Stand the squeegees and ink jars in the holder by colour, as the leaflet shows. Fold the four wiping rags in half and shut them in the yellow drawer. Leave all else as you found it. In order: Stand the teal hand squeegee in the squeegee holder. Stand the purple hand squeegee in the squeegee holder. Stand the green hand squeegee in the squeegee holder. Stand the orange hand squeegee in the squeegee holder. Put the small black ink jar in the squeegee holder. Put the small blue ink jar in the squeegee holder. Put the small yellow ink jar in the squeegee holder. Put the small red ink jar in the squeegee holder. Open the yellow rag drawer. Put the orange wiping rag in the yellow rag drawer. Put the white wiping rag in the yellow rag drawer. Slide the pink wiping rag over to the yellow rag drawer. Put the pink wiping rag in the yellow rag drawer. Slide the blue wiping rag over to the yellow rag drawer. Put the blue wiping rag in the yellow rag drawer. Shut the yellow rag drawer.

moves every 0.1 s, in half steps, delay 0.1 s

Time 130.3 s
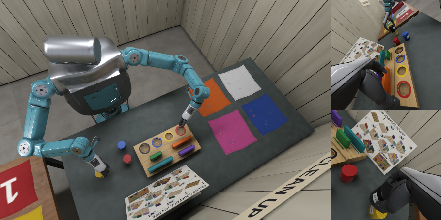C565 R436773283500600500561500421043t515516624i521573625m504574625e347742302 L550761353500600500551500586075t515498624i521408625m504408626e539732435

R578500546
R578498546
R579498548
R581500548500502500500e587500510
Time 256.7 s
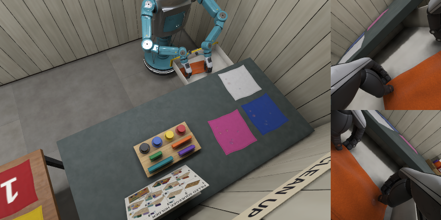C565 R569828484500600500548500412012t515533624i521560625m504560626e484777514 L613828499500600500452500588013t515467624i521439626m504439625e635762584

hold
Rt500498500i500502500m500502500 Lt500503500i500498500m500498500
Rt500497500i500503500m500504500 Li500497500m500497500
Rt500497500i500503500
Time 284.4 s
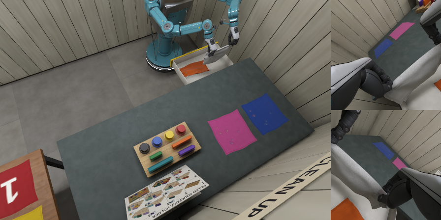C565 R606772494501600499549498413000t516532624i521546624m505546625e524747527 L647765517501600498451502587000t514462622i521456623m504452624e653734608

hold
hold
R497500505 L497500507
R494502511 L494504513
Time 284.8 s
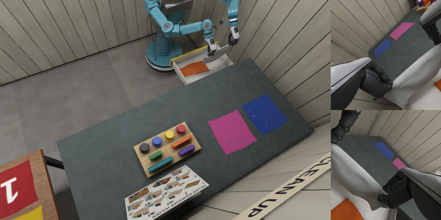C565 R605771494501600499549498413000t516532624i521546624m505546625e524747527 L647765517501600498451502587000t514462622i521456623m504452624e653734608

R487506522 L488508526
R481510533 L480510538502500502500
R477514544502500502500 L475512547
R474516551 L472516553
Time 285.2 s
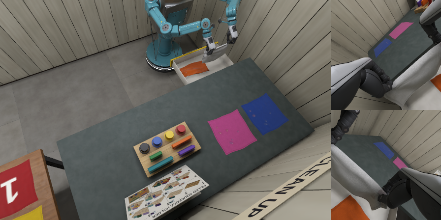C565 R603773499501600498549498413000t516532624i521546624m505546625e521750526 L644766522501600499451501587000t514462622i521456623m504452624e656734612

R474520553e474514490 L471522555502502500500
R474524553e472502488 L473526555
R476530549502502502500e478506491 L476534551502500502500
R477536546 L478540548
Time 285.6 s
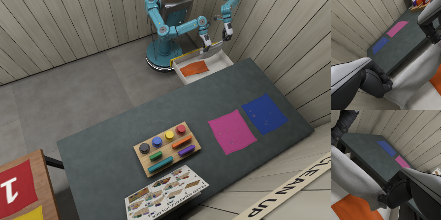C565 R597777510501600499549499413000t516532624i521546624m505546625e516753524 L638770533501600499452501588000t514462622i521456623m504452624e660737619

R481542544 L479544544
R480542540 L480544542e513514528
R484544537 L483544535e510512523
R487542531 L488544526
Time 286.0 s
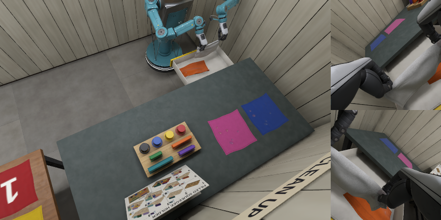C565 R593785520501600500548500412000t516532624i521546624m505546625e513758523 L634780543500600500451500587000t514462622i521456623m504452624e663741625

R491542520500500502500 L493544517
R494540513 L496540511
R497538509 L497538505
R499538504 L498536502
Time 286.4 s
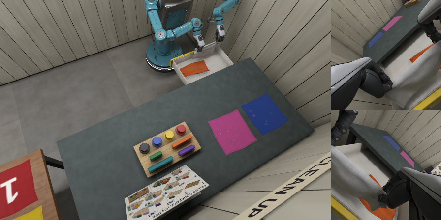C565 R591794525500600500548500412000t516532624i521546624m505546625e511764524 L632789548500600500451500587000t514462622i521456623m504452624e665744628

R498534500 L500534500
R500530498 L502528498
R501524496 L503524495
R503522495 L505522493
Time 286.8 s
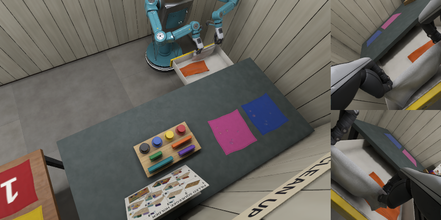C565 R590801525500600500548500412000t516532624i521546624m505546625e510768525 L631796548500600500451500587000t514462622i521456623m504452624e665748628

R505518491 L505520491
R507516491e498500500 L505520491
R505514491 L505516491
R505512491 L505514493
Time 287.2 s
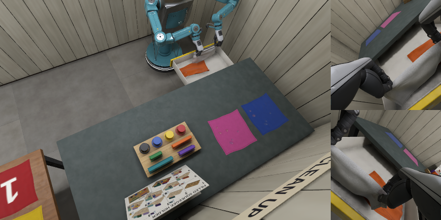C565 R591806524500600500548500412000t516532624i521546624m505546625e510769525 L633800546500600500451500587000t514462622i521456623m504452624e664750627

R503508493 L503510495
R503504495 L501506496
hold
R500502500
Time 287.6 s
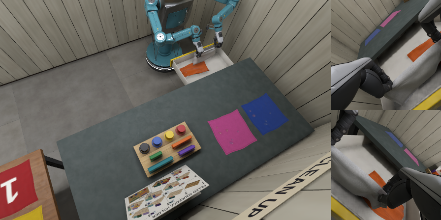C565 R592807522500600500548500412000t516532624i521546624m505546625e510769525 L633803545500600500451500587000t514462622i521456623m504452624e664751627

hold
hold
hold
hold
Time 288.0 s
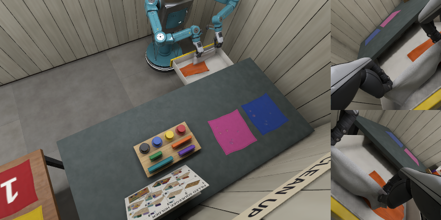C565 R592808522500600500548500412000t516532624i521546624m505546625e510770525 L633803545500600500451500587000t514462622i521456623m504452624e664751627

hold
hold
R502498498
R501496496 L502502498
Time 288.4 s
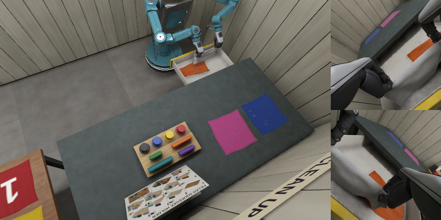C565 R592808522500600500548500412000t516532624i521546624m505546625e510770525 L633803545500600500451500587000t514462622i521456623m504452624e664751627

R505494493 L501502496
R507492491 L503502495
R508492487 L505502493
R509492482 L505504491
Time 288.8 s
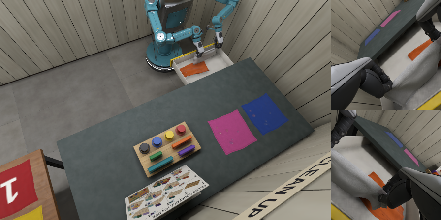C565 R593806520500600500548500412000t516532624i521546624m505546625e510769525 L634803544500600500451500587000t514462622i521456623m504452624e664752626

R509496480500500498500 L504504489
R509500482 L506504489
R509504482 L505502491
R510504484 L503502493
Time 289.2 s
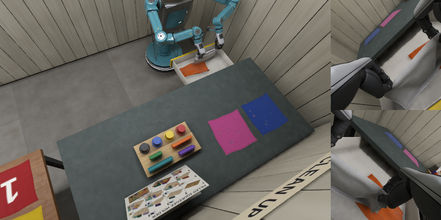C565 R595806517500600500548500412000t516532624i521546624m505546625e511768525 L635804542500600500451500587000t514462622i521456623m504452624e663752625

R506502489 L503502495
R503500495 Le500494500
R502500498
hold
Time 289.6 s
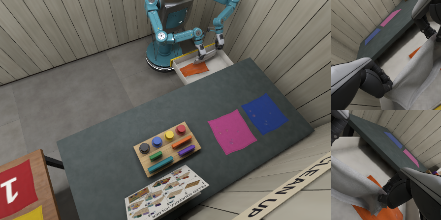C565 R596806514501600500548500412000t516532624i521546624m505546625e512768525 L636804541500600500451500587000t514462622i521456623m504452624e663752625

hold
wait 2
R500502500 L500502500
R500506502 L500506498
R498510502 L501512496
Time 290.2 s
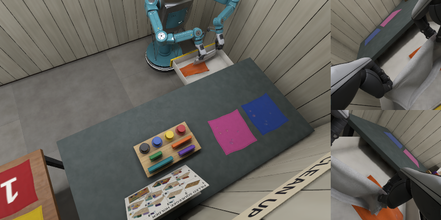C565 R596807514501600500548500412000t516532624i521546624m505546625e512768526 L635804541500600500451500587000t514462622i521456623m504452624e663752625

R498514500 L503518493
R500518498 L506522489
R503520495500498502500 L508522487500502500500
R505522491 L509522482
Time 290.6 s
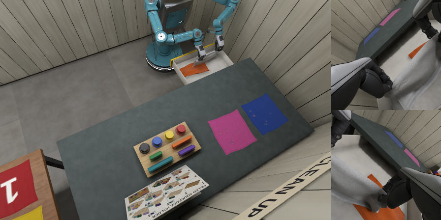C565 R596809514501600500548500412000t516532624i521546624m505546625e511769526 L636808539500600500451500587000t514462622i521456623m504452624e663753624

R506520489500500500500 L511522480
R508520485 L511522480
R509518482 L511520482
R509518482 L511520482
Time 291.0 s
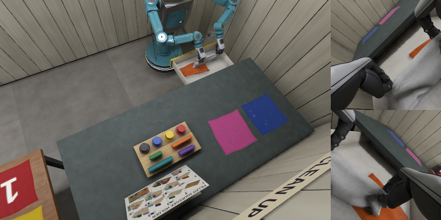C565 R598814512500600500549500413000t516532624i521546624m505546625e512771527 L638812535500600500452500588000t514462622i521456623m504452624e661756622

R509520482e508498501 L509522480
R511520482 L509522480
R511518482 L511522482
R510518484 L511522482e492504487
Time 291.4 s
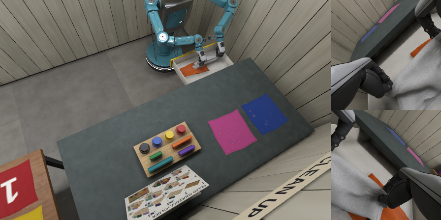C565 R600818508500600500549500413000t516532624i521546624m505546625e514771527 L640817531500600500452500588000t514462622i521456623m504452624e660758619

R510518484 L509522482e492504487
R509518482 L509522482e492508487
R509518482 L509524482
R509518482 L509524482
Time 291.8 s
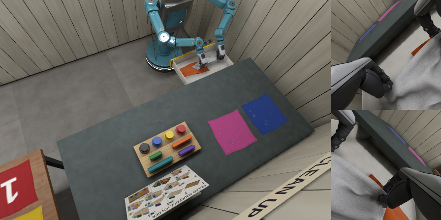C565 R602822505500600500549500413000t516532624i521546624m505546625e516772529 L643822528500600500452500588000t514462622i521456623m504452624e658760616

R508518485 L507524483
R508516487 L508522487
R506512489 L508516489
R505506491 L505512493
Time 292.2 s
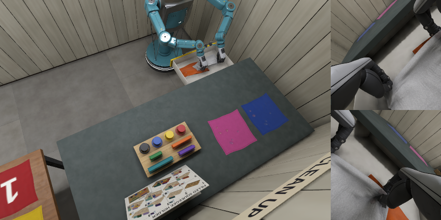C565 R604826501500600500549500413000t516532624i521546624m505546625e519773530 L644827524500600500452500588000t514462622i521456623m504452624e656762614

R503504495 L501508496
R502502498 L502506498
hold
hold
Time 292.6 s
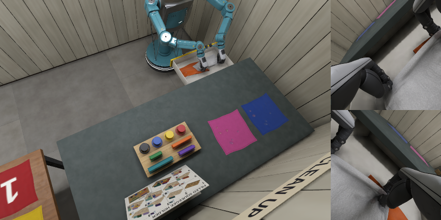C565 R604827500500600500549500413000t516532624i521546624m505546625e520773531 L645828523500600500452500588000t514462622i521456623m504451624e655763613

hold
Rt502530488i498483491m500492495 Lt504477491i498515492m501507496
Rt501520494i499494497m500500498 Lt503487496i499504497m501501498
Rt500508499i500508501m499508500 Lt502498501i501488503m500494500
Rt499503500i501511501m499510500 Lt501502502i501487502m500492501
Rt499502500i501511500m499510500 Lt501504502i501488501m500492501
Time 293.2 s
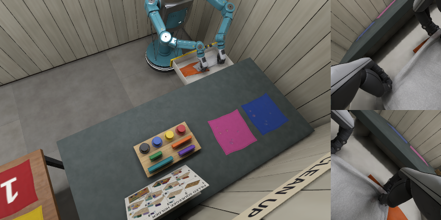C565 R604827500500600500549500413000t516536624i521550625m505551625e519773531 L645829523500600500452500588000t514461623i521450625m504447624e655763613

Rt499500501i501508500m499507501 Lm500495501
Rt500496501i500506501m500505501 Lt500505500i500495500m500495500
R502500498 L500498498m500497500
R502498498t500494500i500504500m500504500 Lt500505500i500496500m500495500
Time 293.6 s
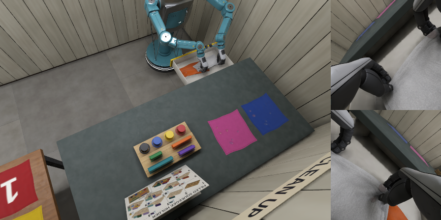C565 R604827500500600500549500413011t515535625i521561625m504560625e519773531 L645829523500600500452500588011t515466624i521440625m504440625e655763613

R502498498 L502498498i500496500
R502498498t500496500i500503500m500503500 L502498498t500505500i500495500m500495500
R504498497t500496500i500504500m500504500 L501498496
R503498495t500496500i500504500m500504500 L501498496t501505500i500496500m500496500
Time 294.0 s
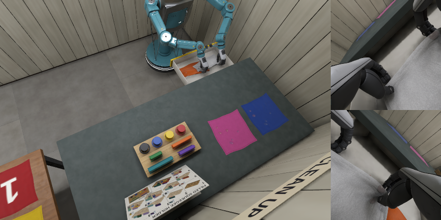C565 R605826499500600500549500413019t515530625i521564625m504564625e520773531 L646828522500600500452500588020t515471624i521435625m504435625e655763612

R503498493t500496500m500504500 L501498496
R505498491t500496500i500503500m500503500 L503496495t500504500i500496500m500497500
R506496489i500503500m500503500 L505496493
R506496487t500496500i500504500m500504500 L505496491t500504500i500497500m500497500
